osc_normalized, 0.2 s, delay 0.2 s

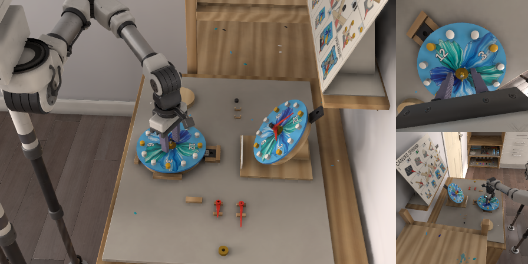R 560 77 56, 1 0 -100, -56 -83 0, 41. Base. Camera 658 -942 1089, -1 72 -70, 100 1 -1

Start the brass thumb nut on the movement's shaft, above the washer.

[0.040, -0.091, 0.091, 0.000, -0.003, 0.028, 0.35, 0.000, 0.000, 0.000]
